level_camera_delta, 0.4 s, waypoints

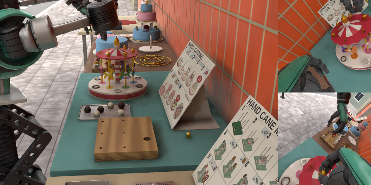R -168 323 1549, 0 100 -1, -25 1 97, 6, tips 15 35 124, 23 56 125, 6 57 125, -10 43 56, -22 41 51. L -260 347 1799, 0 100 0, -98 0 20, 33, tips 16 -23 124, 24 -71 126, 6 -71 125, -10 -40 65, -22 -39 59. Base. Camera 573, 0 37 93, 100 1 0

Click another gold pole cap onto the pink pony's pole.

R478536531501500500494t504523491i498487494m500488493r500499500l501499500 L500500500500500500499t500501499m500500500r500500500l501500499 B500500500
